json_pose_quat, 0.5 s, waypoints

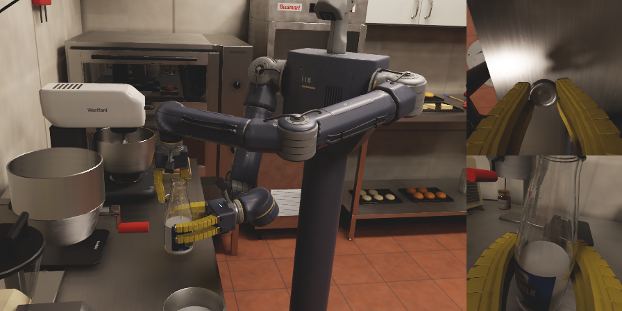R 688 -117 91, 82 -57 -7, -57 -82 0, 65. L 539 -253 72, 0 -2 -100, 71 -71 1, 32. Camera 1408 526 620, -79 -52 -33, -56 83 4
{"right": {"position": [0.688, -0.117, 0.091], "rotation": [0.205, 0.699, -0.216, 0.650], "gripper": 0.065}, "left": {"position": [0.539, -0.253, 0.072], "rotation": [0.008, 0.924, 0.383, -0.005], "gripper": 0.032}}

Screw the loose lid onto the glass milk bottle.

{"right": {"position": [0.687, -0.117, 0.092], "rotation": [0.205, 0.699, -0.217, 0.650], "gripper": 0.055}, "left": {"position": [0.597, -0.203, 0.165], "rotation": [0.036, 0.843, 0.534, -0.055], "gripper": 0.004}}
